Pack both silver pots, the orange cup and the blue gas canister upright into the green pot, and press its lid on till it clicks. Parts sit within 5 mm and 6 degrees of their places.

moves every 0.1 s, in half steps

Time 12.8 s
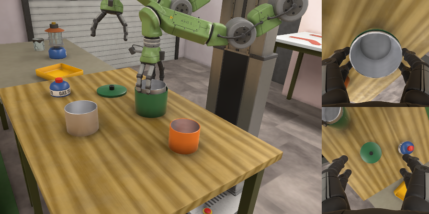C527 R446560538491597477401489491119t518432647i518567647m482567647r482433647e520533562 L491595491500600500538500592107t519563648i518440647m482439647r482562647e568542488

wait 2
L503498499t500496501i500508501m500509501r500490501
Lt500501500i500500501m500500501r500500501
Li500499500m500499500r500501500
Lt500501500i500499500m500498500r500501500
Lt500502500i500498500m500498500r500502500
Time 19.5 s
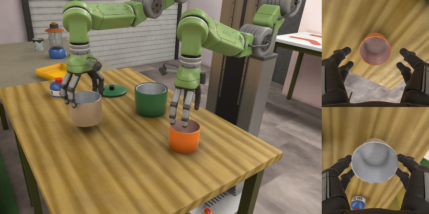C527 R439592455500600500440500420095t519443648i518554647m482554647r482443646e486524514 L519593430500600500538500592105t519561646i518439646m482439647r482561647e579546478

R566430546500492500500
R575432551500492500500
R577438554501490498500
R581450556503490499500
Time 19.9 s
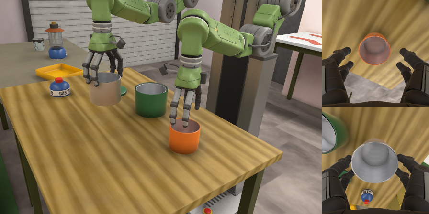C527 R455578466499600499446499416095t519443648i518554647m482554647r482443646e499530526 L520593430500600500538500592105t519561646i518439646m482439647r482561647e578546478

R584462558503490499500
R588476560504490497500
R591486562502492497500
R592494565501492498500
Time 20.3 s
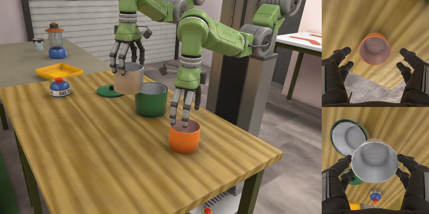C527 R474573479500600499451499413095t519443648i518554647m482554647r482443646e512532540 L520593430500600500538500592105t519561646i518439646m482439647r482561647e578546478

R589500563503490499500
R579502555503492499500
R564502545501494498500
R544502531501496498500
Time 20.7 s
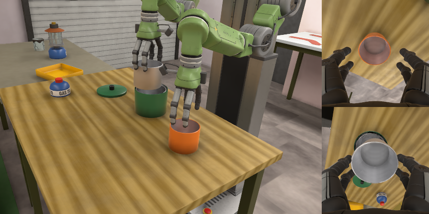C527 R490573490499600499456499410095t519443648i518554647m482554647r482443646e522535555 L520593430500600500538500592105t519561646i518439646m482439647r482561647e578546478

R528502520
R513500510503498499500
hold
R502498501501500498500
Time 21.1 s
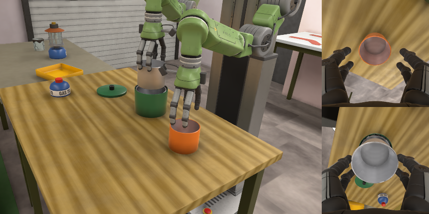C527 R492574491500600500457500410095t519443648i518554647m482554647r482443646e524534557 L519593430500600500538500592105t519561646i518439646m482439647r482561647e578546478

hold
hold
R503506502
R502512501
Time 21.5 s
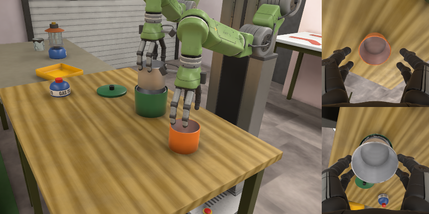C527 R492575491500600500457500410095t519443648i518554647m482554647r482443646e524535557 L520593430500600500538500592105t519561646i518439646m482439647r482561647e578546478

R503518499
R502522501
R502524501
R502528501
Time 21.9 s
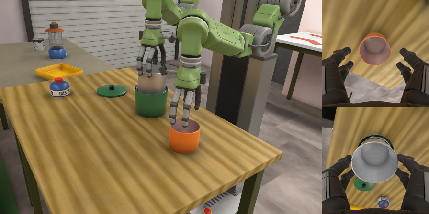C527 R492580491500600501457501410095t519443648i518554647m482554647r482443646e524538558 L520593430500600500538500592105t519561646i518439646m482439647r482561647e578546478

R502538501
R502548501
R503550499
R503546499
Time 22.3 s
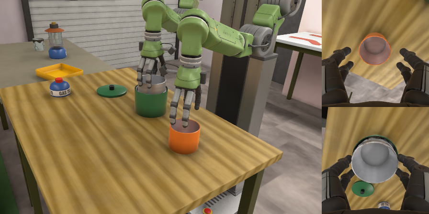C527 R492589491500600501457501410095t519443648i518554647m482554647r482443646e524543558 L520593430500600500538500592105t519561646i518439646m482439647r482561647e578546478

R502534501
R503520502
hold
R501500503
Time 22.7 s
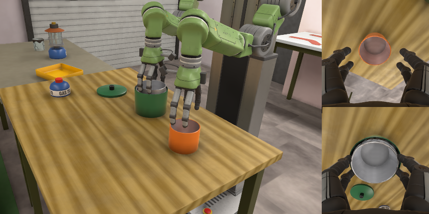C527 R493595491500600500457501410095t519443648i518554647m482554647r482443646e525546559 L520593430500600500538500592105t519561646i518439646m482439647r482561647e578546478

hold
hold
R502500501t500506500i500488500m500488500r500516501
Rt500502500i500496500m500496500r500505500
Rt500499500i500501500m500501500r500499500
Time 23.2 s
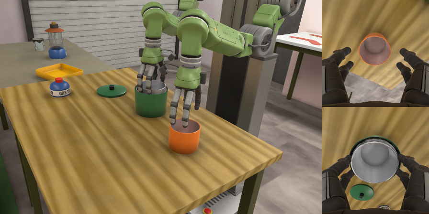C527 R492595491500600500457500410097t519442647i518555647m482555647r482442646e525546559 L520593430500600500538500592105t519561646i518439646m482439647r482561647e578546478

Rt500499500i500501500m500501500r500499500
Rt500498500i500502500m500502500r500498500
Rt500498500i500502500m500502500r500498500
Rt500495500i500505500m500506500r500495500
Rt500497500i500505500r500497500
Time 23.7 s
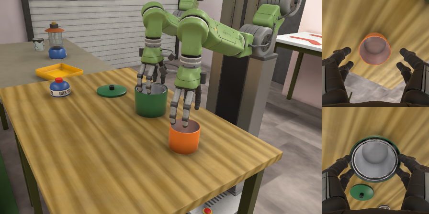C527 R492595491500600500457500410103t519439647i518558647m482558647r482439646e525546559 L520593430500600500538500592105t519561646i518439646m482439647r482561647e578546478

Ri500504500
Rt500500499
hold
Rm500501499
Ri500501500m500501500
Rm500501500
hold
R502496501 L502500501
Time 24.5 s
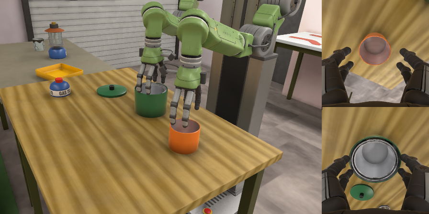C527 R492595491500600500457500410109t519437646i518562647m482563647r482437646e525546559 L520593430500600500538500592105t519561646i518439646m482439647r482561647e578546478

R502486501499498502500 L502508501
R496474503500498504500t500504500i500498500m500497500r500503500 L503520499
R473470512501498507500t500509500i500493500m500492500r500509500 L503534499
R443472521502496508500t500512500i500489500m500488500r500513500 L503542499t500496500i500503500m500503500r500497500
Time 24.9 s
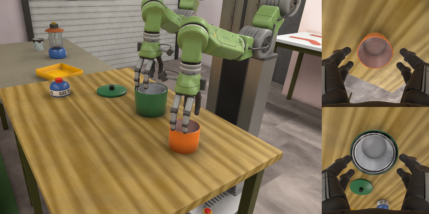C527 R488589492496600500459499409099t519443646i518558647m482558647r482443646e525544559 L520599430500600500538500592105t519561646i518439646m482439647r482561647e579547478

R419486531505494512500t500509500i500489500m500488500r500513500 L502538501t500490500i500509500m500509500r500492500
R405498535504494514500t500506500i500489500m500488500r500513500 L501526503t500488500i500513500m500512500r500488500
R400504536504494514500t500504500i500489500m500488500r500513500 L501512503t500491500i500512500m500512500r500488500
R400506536504494514500t500505500i500489500m500488500r500512500 Lt500495500i500505500m500505500r500495500
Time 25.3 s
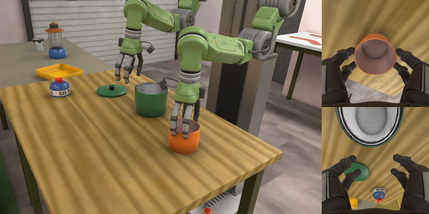C527 R467589499488599503463498407077t519452646i518545647m482543647r482459646e522544557 L520604430500600500538500592085t519550646i518449646m482449646r482550647e579549479

R402506537504494514500t500506500i500489500m500488500r500512500 L502500501t500506500
R400506536505492516500t500508500i500488500m500490500r500505500 Lt500501501i500510501m500509501r500492501
R400506536505492516500t500509500i500495500m500495500r500505500 Lt500496501i500516500m500515500r500485500
R400506536505494516500t500511500i500495500m500496500 Lt500492501i500518500m500517500r500482500
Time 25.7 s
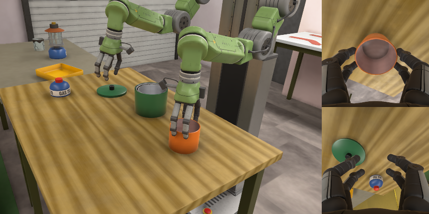C527 R444591507478597505469498405057t519461646i518534647m482533647r482467646e516545554 L520604430500600500538500592084t519552647i518452647m482452647r482551647e579549479

R400506536506494515500t500502500i500495499m500495499r500505500
R400506536504494514500t500504499i500488498m500489498r500511498e461496488 Li500515499r500481499
R398506535503494515500t500504500i500499500m500500501r500501500e460494489
R398504535505494516500t500505500i500497500m500498500r500503500
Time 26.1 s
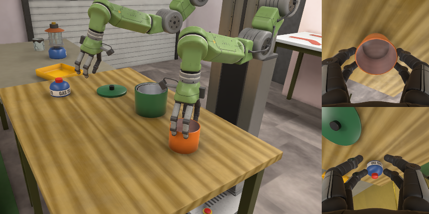C527 R424592514470595507472498404044t519466646i518527646m482526646r482474646e508544551 L520604430500600500538500592084t519552647i518452647m482452647r482551647e579549479

R400504536506494515500i500505501m500505501r500495501
R401504534506494515500i500503500
R407506531504494514500
R418504528504494514500
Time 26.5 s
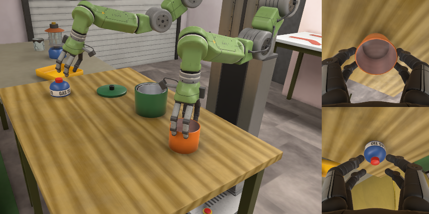C527 R400594523460591509477500403045t519469646i518531647m482531647r482469646e497543549 L520604430500600500538500592084t519552647i518452647m482452647r482551647e579549479

R440502522503496511500
R465500513
R486500504
R498498499501500503500
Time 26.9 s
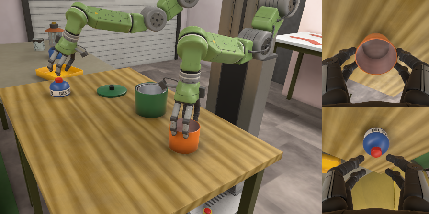C527 R393594525456589510479500402046t519469646i518531646m482531647r482469646e491542549 L520604430500600500538500592084t519552647i518452647m482452647r482551647e579549479

R503498499
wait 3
R503498499
hold
R503498499
hold
hold
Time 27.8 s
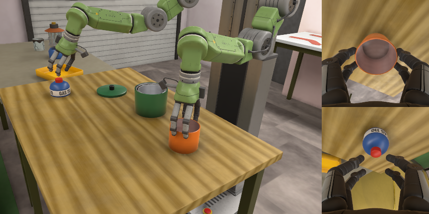C527 R393594525456589510479500402046t519469646i518531646m482531647r482469646e492542549 L520604430500600500538500592084t519552647i518452647m482452647r482551647e579549479

L502490501
L501478503
L494460515
L488444530
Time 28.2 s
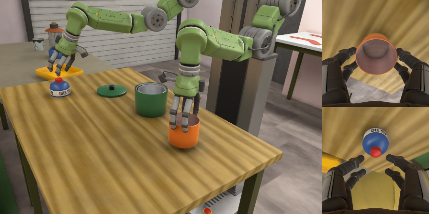C527 R393594525456589510479501402046t519469646i518531646m482531647r482469646e492542549 L519598432500600500538500592084t519552647i518452647m482452647r482551647e579548479

L479434550
L472432567
L468434574
L466438577
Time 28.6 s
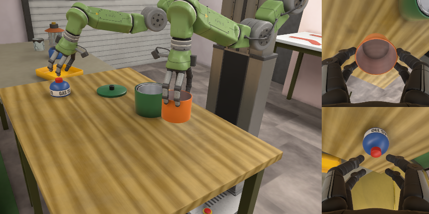C527 R393594525456589510479501402046t519469646i518531646m482531647r482469646e492542549 L512583446500600499538501592084t519552647i518452647m482452647r482551647e579542481

L462446584
L461458591
Re498502499 L459474594e485464510
L458484596
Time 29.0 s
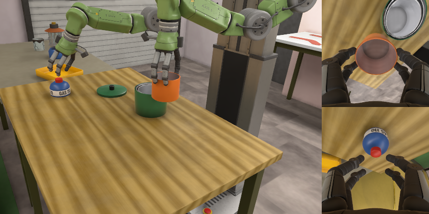C527 R393594525456589510479501402046t519469646i518531646m482531647r482469646e492542549 L503576466500600500538500592084t519552647i518452647m482452647r482551647e576534484

L459494599
L458498596
L465500584
L472500567
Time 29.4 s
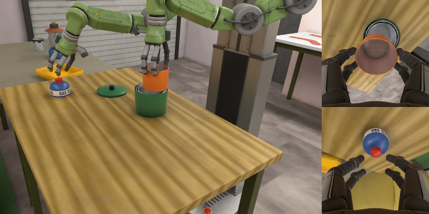C527 R393594525456589510479500402046t519469646i518531646m482531647r482469646e492542549 L495575486501600500538500592084t519552647i518452647m482452647r482551647e570530487

L482500545
L490498526
L498498512
hold
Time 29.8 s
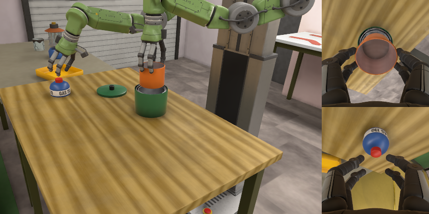C527 R393594525456589510479500402046t519469646i518531646m482531647r482469646e492542549 L492575491500600500538500592084t519552647i518452647m482452647r482551647e568530488

hold
hold
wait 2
L504500497
hold
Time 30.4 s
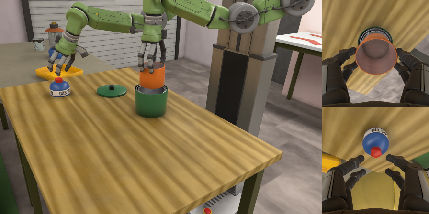C527 R393594525456589510479500402046t519469646i518531646m482531647r482469646e492542549 L492576491500600500538500592084t519552647i518452647m482452647r482551647e568530488

hold
hold
L502502501
L502510501
L503516499
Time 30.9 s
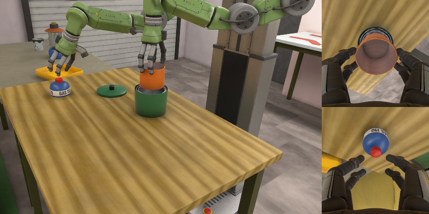C527 R393594525456589510479500402046t519469646i518531646m482531647r482469646e492542549 L492577491500600500538500592084t519552647i518452647m482452647r482551647e568530488

L503518499e498516499
Re500496500 L503522499e500522500
L503524499e500518500
L500532500
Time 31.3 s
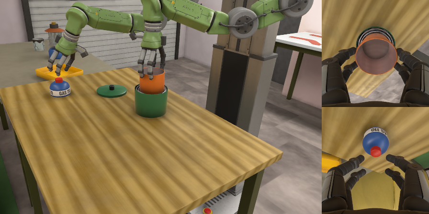C527 R393594525456589510479500402046t519469646i518531646m482531647r482469646e492542549 L492582491500600500538500592084t519552647i518452647m482452647r482551647e568534488

L500544500
L500546500
R503498499 L502542501
L502530501
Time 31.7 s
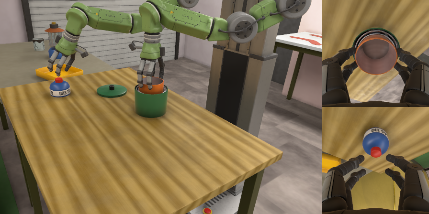C527 R393594525456589510479500402046t519469646i518531646m482531647r482469646e492542549 L492592491500600500538500592084t519552647i518452647m482452647r482551647e568538488

L502518501
L503508499
L503500499
hold
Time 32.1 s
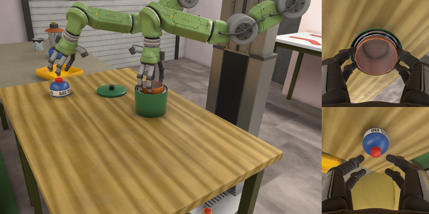C527 R393594525456589510479500402046t519469646i518531646m482531647r482469646e492542549 L491595491500600500538500592084t519552647i518452647m482452647r482551647e568539488

hold
Lt500495500i500511500m500511500r500486500
Lt500498500i500504500m500504500r500495500
Lt500501500i500499500m500499500r500501500
Lt500501500i500499500m500499500r500501500
Lt500502500i500498500m500498500r500502500
Lt500503500i500498500m500498500r500502500
Lt500505500i500493500m500493500r500505500
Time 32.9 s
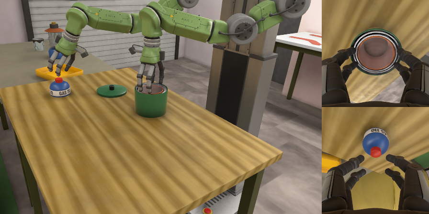C527 R393594525456589510479500402046t519469646i518531646m482531647r482469646e492542549 L491594491500600500538500592090t519556647i518449647m482449647r482555646e568539488

Lt500503500i500493500m500493500
Lr500502500
hold
hold
Lt500500499
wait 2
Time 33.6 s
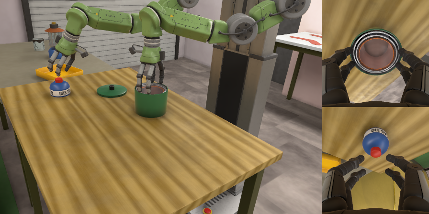C527 R393594525456589510479500402046t519469646i518531646m482531647r482469646e492542549 L491594491500600500538500592098t519558646i518443647m482443647r482558647e568539488

R497504501 L502488501497500501500
R490514501 L504476497495500504500
R485526503 L508464477492500507500
R482534504t500502500i500497500m500497500r500503500 L515460453489500508500
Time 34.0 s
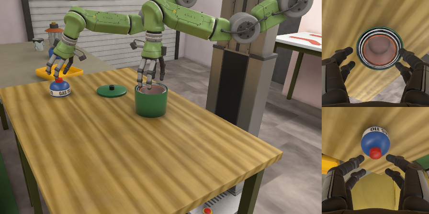C527 R390598525456589510478501402046t519469646i518531646m482531647r482469646e490542548 L492590489497600497538504592099t519558646i518443647m482443647r482558647e570538488

R485530503t500508500i500492500m500491500r500508500 L519470428486500508500
R493520501t500511500i500488500m500488500r500512500 L522484411485500510500
R500510500t500511500i500488500m500488500r500512500 L524490403484500512500
Rt500501500i500497499m500497499r500503499 L525490402483500511500
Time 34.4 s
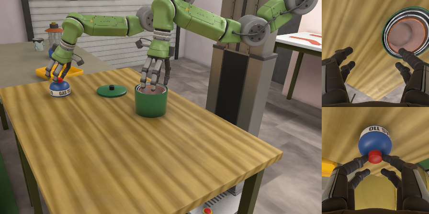C527 R388603525456589510479501402027t519479647i518522647m482519647r482481647e487542548 L496585467488598485537518591099t519558646i518443647m482443647r482558647e578540486

Rt500506497i500490496m500490496r500509496 L524488403483500511500
Rt500514494i500479491m500481491r500518492e498498499 L523488405483500511500e524522497
Rt500519493i500474489m500476489r500523490 L524490403483500511500
Rt500518493m500483492 L521490404483500511500
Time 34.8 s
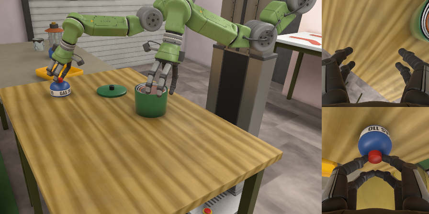C527 R388603526456589510479500402024t519480646i518520646m482505640r482494641e487542548 L501583446481594473535532588099t519558646i518443647m482443647r482558647e584544485

Rt500520493i500473489m500488495r500512495 L519490412484500512500
L519492424485500510500
L514494446489500508500
Ri500472488 L509494468493500505500
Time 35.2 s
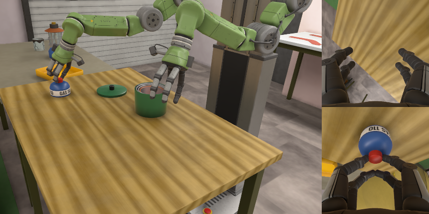C527 R388603525456589510479500402024t519481646i518521646m482505641r482494641e487542548 L504581431474590466533542585099t519558646i518443647m482443647r482558647e586546486

L506496485
hold
hold
hold
hold
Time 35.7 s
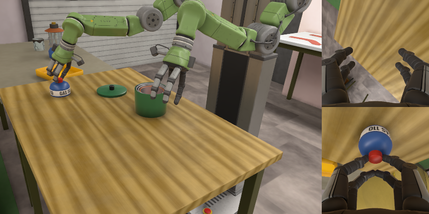C527 R388603525456589510479501402024t519481646i518521646m482505641r482494641e487542548 L504581430474590464533543584099t519558646i518443647m482443647r482558647e587546486

L502500501
L501500503
hold
hold
hold
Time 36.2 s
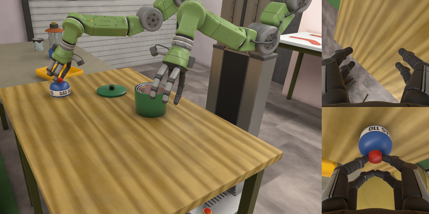C527 R388603525456589510479501402024t519481646i518521646m482505641r482494641e487542548 L504581430474590464533543584099t519558646i518443647m482443647r482558647e587546486

R502486501500498500500
R505476498500496500500
R522464494500492500500
R543454488498490499500
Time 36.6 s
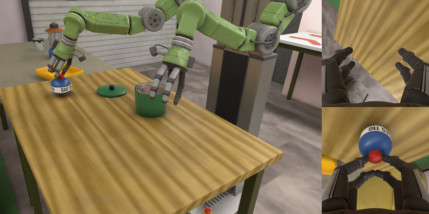C527 R391597524456589508483500401024t519481646i518521646m482505641r482494641e489542548 L504581430474590464533543584099t519558646i518443647m482443647r482558647e587546486

R569450479499488497500
R589454472501486498500
R596456466501484498500
R596456466501484498500
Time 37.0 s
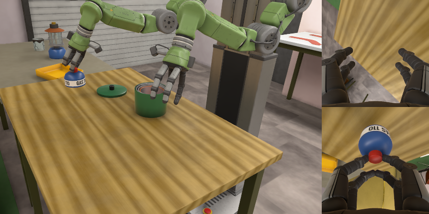C527 R410587518456590503494500400024t519481646i518521646m482505641r482494641e503544551 L504581430474590464533543584099t519558646i518443647m482443647r482558647e587546486

R595456468499484497500
R595460468499482497500
R598462467501482498500
R599466466501484498500
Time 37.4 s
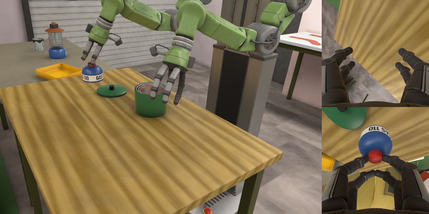C527 R430579511456590498507500400024t519481646i518521646m482505641r482494641e516544556 L504581430474590464533543584099t519558646i518443647m482443647r482558647e586546486

R602472465498484499500
R603478466498484499500
R603486466501484498500
R603494466501484498500e532492536
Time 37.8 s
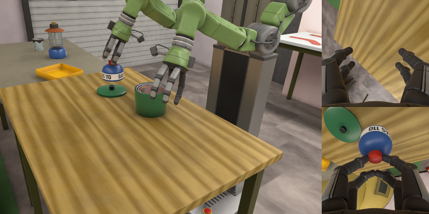C527 R453575503457590492519500402024t519481646i518521646m482505641r482494641e526544563 L504581430474590464533543584099t519558646i518443647m482443647r482558647e586546486

R603498466500482500500e527492538
R604500464498482499500e518496537
R603502466498484499500e508498532
R601502467500484500500e499498527
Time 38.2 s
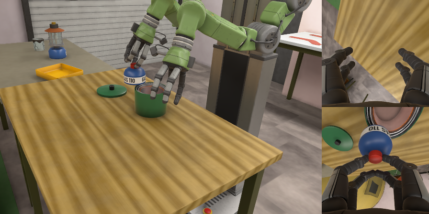C527 R475575495457589486531500405024t519481646i518521646m482505641r482494642e530542571 L504581430474590464533543584099t519558646i518443647m482443647r482558647e586545486

R590502470500486500500e495500518
R574502477500488500500e491500511
R553500483498492499500e494500506
R531500490498494499500e496500503
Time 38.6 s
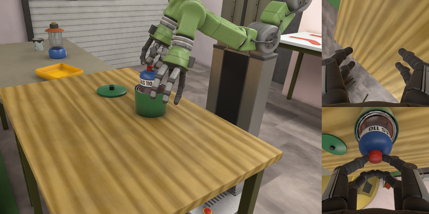C527 R489575490458589483538500407024t519481646i518521646m482505641r482494642e529542573 L504581430474590464533543584099t519558646i518443647m482443647r482558647e586545486

R515500497e499500502
Re500500500
hold
hold
R502506501
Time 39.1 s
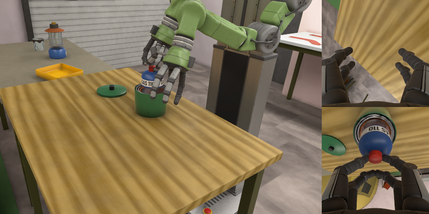C527 R490575490458589482539500408024t519481646i518521646m482505641r482494642e529542573 L504581430474590464533543584099t519558646i518443647m482443647r482558647e586545486

R500512500
R500516500
R500518500
R502520501
